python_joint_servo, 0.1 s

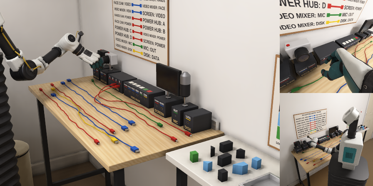R joints 18 9 88 -27 -77 96, 544 -393 112, 49 2 -87, 4 -100 0, 12, tips 15 28 124, 15 66 125, 6 43 74, -10 41 65, -21 40 59. Torso joints 415. Base. Camera -1143 -1429 600, 86 40 -31, 41 -91 -3
arm.servo_j([0.319, 0.163, 1.536, -0.478, -1.350, 1.680])
arm.gripper.move(0.012)
arm.move_thumb(0.015, 0.028, 0.124)
arm.move_index(0.015, 0.066, 0.125)
arm.move_middle(0.006, 0.043, 0.074)
arm.move_ring(-0.010, 0.041, 0.065)
arm.move_little(-0.021, 0.040, 0.059)
torso.move(0.415)
base.move(0.000, 0.000, 0.000)

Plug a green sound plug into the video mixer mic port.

arm.servo_j([0.304, 0.163, 1.566, -0.351, -1.226, 1.461])
arm.move_thumb(0.015, 0.028, 0.125)
arm.move_ring(-0.010, 0.041, 0.066)
